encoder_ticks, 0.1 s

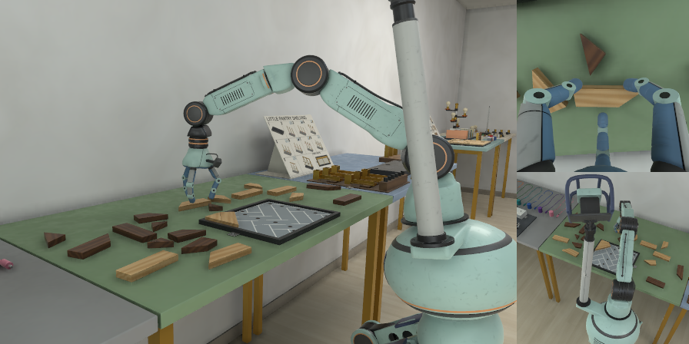R joints -23 40 64 -6 64 -29, 566 244 840, 3 0 -100, 59 81 2, 69, tips 0 -43 147, 37 21 146, -37 21 147. Torso joints 147. Base. Camera -335 1126 1130, 59 -79 -17, -80 -61 2
1781,2504,2778,1983,2774,1722,69,0,-43,147,37,21,146,-37,21,147,147,0,0,2048

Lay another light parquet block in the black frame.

1784,2513,2766,1979,2769,1737,69,0,-43,147,37,21,146,-37,21,147,147,0,0,2048
